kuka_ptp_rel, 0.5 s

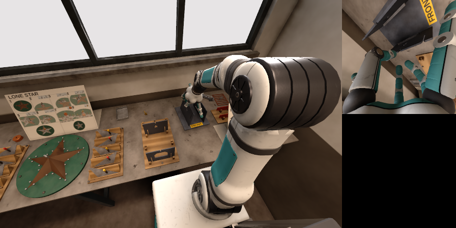R joints 13 4 123 12 32 -115, 561 -84 181, 39 2 -92, -6 100 0, 30, tips 0 -23 147, 112 -37 129, 13 19 146, -13 19 146, -111 -36 131. Torso joints 628. Base. Camera 17 169 750, 63 -15 -76, -23 -97 0

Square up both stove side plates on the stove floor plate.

PTP_REL {A1 -0.13, A2 1.98, A3 0.20, A4 0.74, A5 -2.14, A6 -0.76}
GRIP(23.8)
SET_thumb({thumb_x 0.0, thumb_y 4.9, thumb_z 0.3})
SET_middle({middle_x -2.0, middle_y -3.1, middle_z 0.0})
SET_ring({ring_x 3.0, ring_y -4.1, ring_z 0.0})
SET_little({little_x 1.0, little_y 0.1, little_z 1.2})
